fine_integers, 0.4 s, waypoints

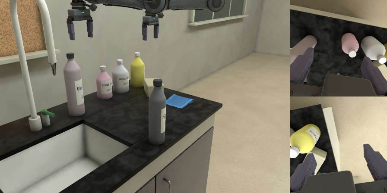R 390 39 271, 0 0 -100, 0 -100 0, 94. L 457 486 323, 0 0 -100, 0 -100 0, 94. Base. Camera -539 1198 503, 59 -71 -39, -77 -64 0
39008,3884,27070,-31415,-1,-1,9400,45670,48571,32344,-31415,0,-2,9400,0,0,0

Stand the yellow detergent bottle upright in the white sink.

38780,2922,26970,-31415,-1,-1,8200,45452,47609,32154,-31415,0,-2,8300,0,0,0
